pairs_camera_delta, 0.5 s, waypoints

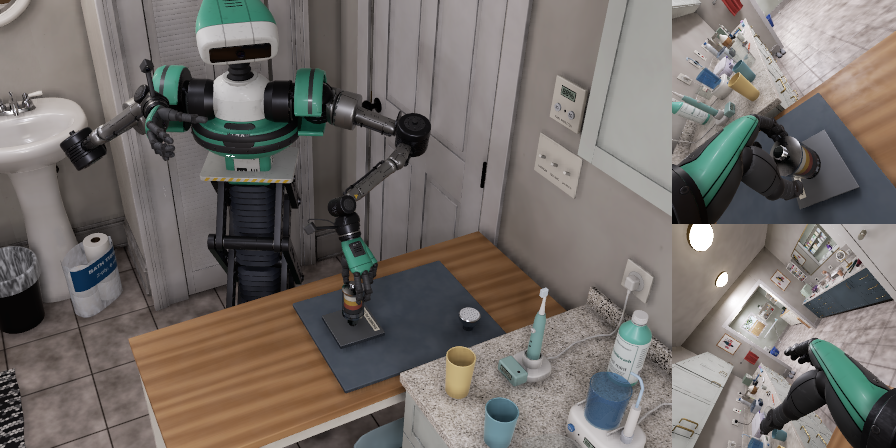R -332 -206 1635, 87 28 -41, -49 53 -69, 96, tips 15 -12 123, 21 106 124, 4 106 125, -13 107 122, -28 104 102. L 47 171 1930, -2 81 58, -46 -52 71, 68, tips 15 -5 124, 24 -88 126, 6 -88 125, -10 -41 66, -21 -39 60. Base. Camera 1390, -1 -82 -57

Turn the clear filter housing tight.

R: position x=+0 y=+0 z=+0 | L: position x=+0 y=-1 z=-1 rotation rx=+0.9 ry=-49.3 rz=-36.2 thumb thumb_x=+0 thumb_y=+0 thumb_z=+0 index index_x=+0 index_y=+0 index_z=+0 middle middle_x=+0 middle_y=+0 middle_z=+0 ring ring_x=+0 ring_y=+0 ring_z=+0 little little_x=+0 little_y=+0 little_z=+0 | base forward=+0 left=+0 turn_left=+0.0
